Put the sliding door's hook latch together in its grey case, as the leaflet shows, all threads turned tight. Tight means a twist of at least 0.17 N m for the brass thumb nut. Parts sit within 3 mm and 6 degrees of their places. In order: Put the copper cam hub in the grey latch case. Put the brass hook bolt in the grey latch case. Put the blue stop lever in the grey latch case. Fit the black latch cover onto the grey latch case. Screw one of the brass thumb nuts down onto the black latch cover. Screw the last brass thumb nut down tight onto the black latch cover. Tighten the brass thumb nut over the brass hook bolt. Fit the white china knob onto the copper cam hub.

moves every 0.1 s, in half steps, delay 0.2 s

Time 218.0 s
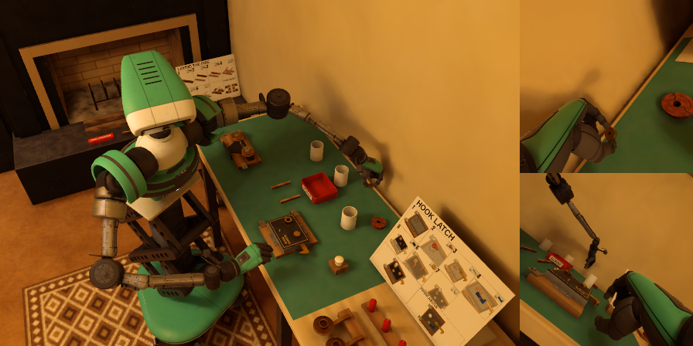C543 R499826504561568540557427537020t515522624i515571625m506543574r490540566l479540559e374805470 L599823589501600500400501492010t515471624i515436625m507456567r490459559l479459553e511762643

L388498436501518502500t500491498i501509498m500499498r500499498
L386502437501518502500t500489497i501510497m500499497r500499498l500500498
L385504435499520503500t501488497i502511497
L385504435499520503500r500499499l500499499
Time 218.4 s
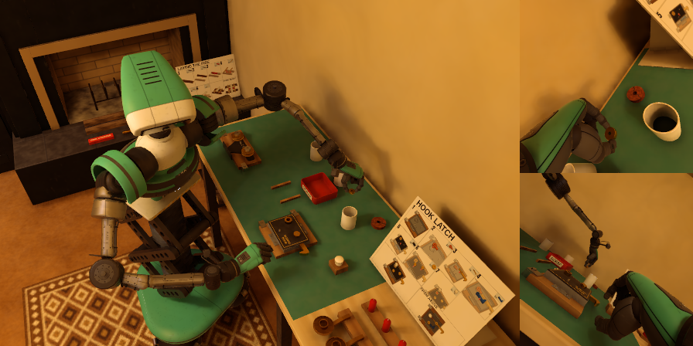C543 R499826504561568540557427537020t515522624i515571625m506543574r490540566l479540559e374805470 L580821578501600501400501503010t515471624i515436625m507455565r490458558l478459553e509760649

L387504435499520503500m500500499r500499499
L388506436501520502500e504492492
L388504436501520502500e507484483
L388504436501520502500
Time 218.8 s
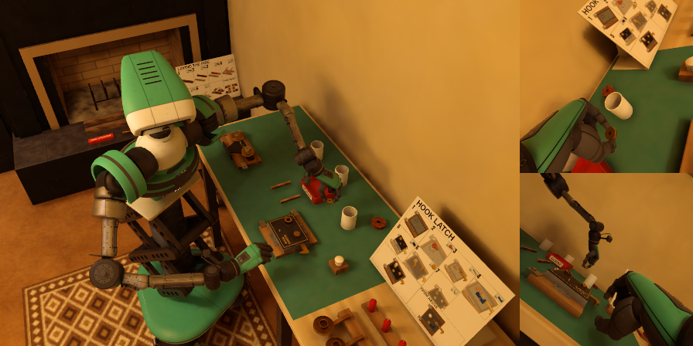C543 R499826504561568540557427537020t515522624i515571625m506543574r490540566l479540559e374805470 L555821564501600500402501519010t515471624i516436625m507455563r490457556l478458551e508760650

L387502435501518502500
L386506437501516502500
L390506438501514502500e518488447
L398510441501512502500e517484437
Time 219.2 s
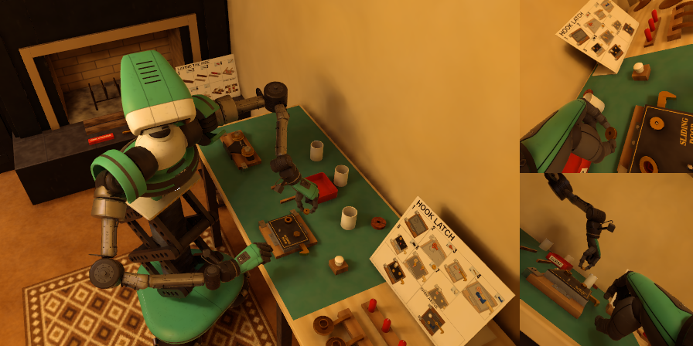C543 R499826504561568540557427537020t515522624i515571625m506543574r490540566l479540559e374805470 L532821551501600500405500531010t515471624i516436625m507455563r490457556l478458551e511759643

L420514455500510500500
L446518472
L475516487t502490497i501510497
L492508494499502503500t502494498i500506498
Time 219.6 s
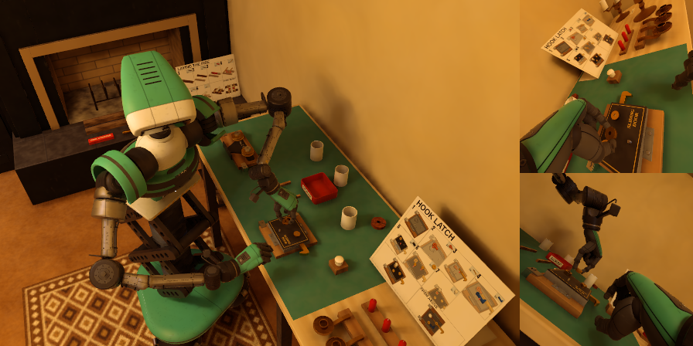C543 R499826504561568540557427537020t515522624i515571625m506543574r490540566l479540559e374805470 L516824541501600501407501537010t515471624i516436625m507455563r490457556l478458551e514758632

Lt502495499i500505499m500500501r500500501l501501501
Lt500495499m500501503r500501502l501501502
hold
Lr500501502
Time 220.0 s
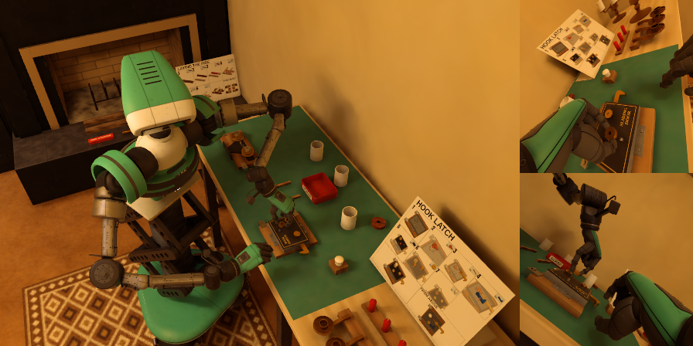C543 R499826504561568540557427537020t515522624i515571625m506543574r490540566l479540559e374805470 L514824541500600500407500538011t516471624i515436625m507455563r490457557l478458552e514759631

hold
hold
L498504501
L496506501
L494510500
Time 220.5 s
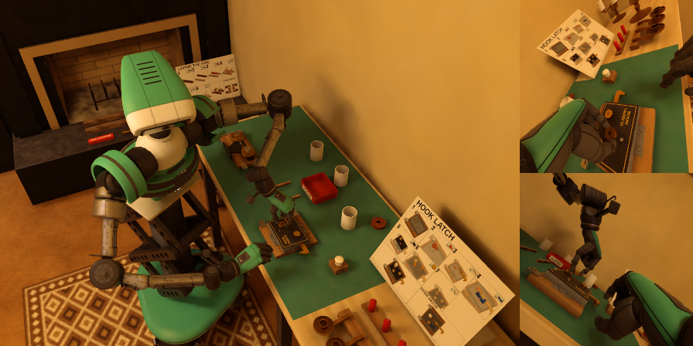C543 R499826504561568540557427537020t515522624i515571625m506543574r490540566l479540559e374805470 L515824541500600500407500538010t515471624i515435626m507456565r490458559l479459553e514759631

L493510498
L493510498
L494510500
L494510500
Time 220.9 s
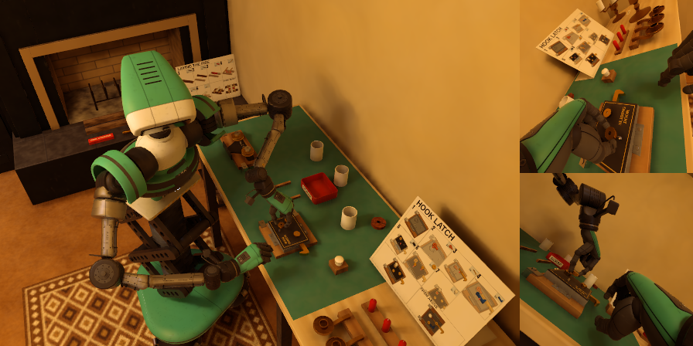C543 R499826504561568540557427537020t515522624i515571625m506543574r490540566l479540559e374805470 L513826540500600500407500538010t515471624i515435626m507456565r490458559l479459553e514760630

L494510500
L495510497
L497512499
L500512500
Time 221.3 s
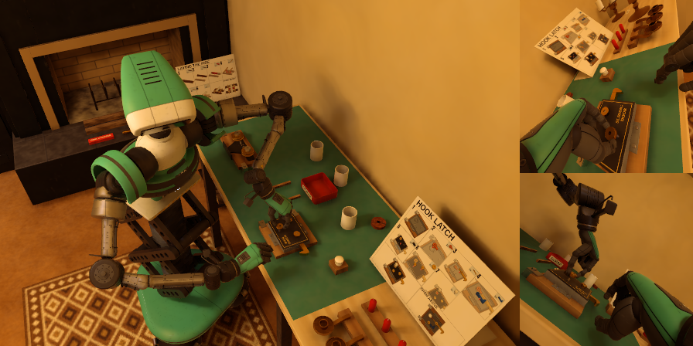C543 R499826504561568540557427537020t515522624i515571625m506543574r490540566l479540559e374805470 L512827540500600500407500538010t515471624i515435626m507456565r490458559l479459553e514760629

L500514500
L500514500
L500514500
L500512500
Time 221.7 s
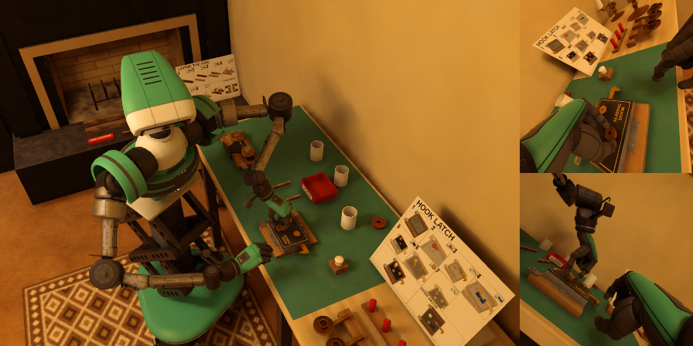C543 R499826504561568540557427537020t515522624i515571625m506543574r490540566l479540559e374805470 L512830540500600500407500538010t515471624i515435626m507456565r490458559l479459553e514761629

L500514500
Lt500495499i501506498m500500501l500501501
L500500500t500493499i501508498
Lm500499500r500499499l500500499
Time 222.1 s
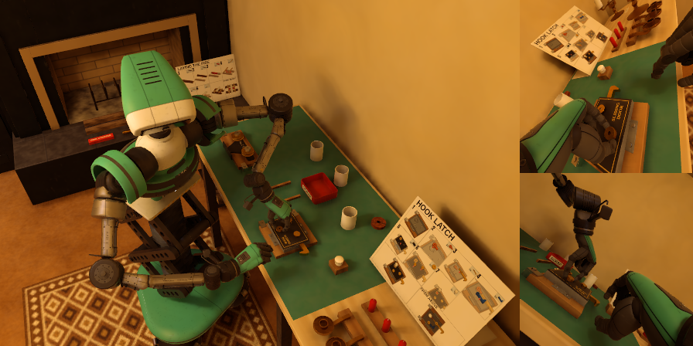C543 R499826504561568540557427537020t515522624i515571625m506543574r490540566l479540559e374805470 L512831540500600500407500538010t515471624i515436626m507456565r490458559l479459553e514762629

Lm500499499r500499498
hold
Lt501493498m500500499
hold
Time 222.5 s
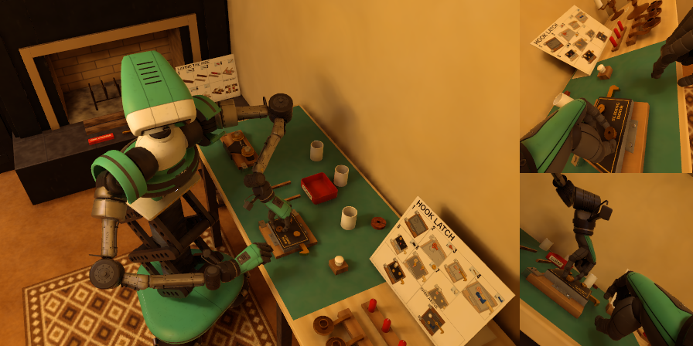C543 R499826504561568540557427537020t515522624i515571625m506543574r490540566l479540559e374805470 L512831540500600500407500538010t515471625i515436626m507455565r490458558l478459552e514762629

L500500500499510498500t501496499i501506499
L500500500500540500500t500495499m500500501r500500501
L500502500500570500500t500495499l500500501
L500502500498586501500t500494499i501507498e482486573
L500502500498588501500t500493498i501508497
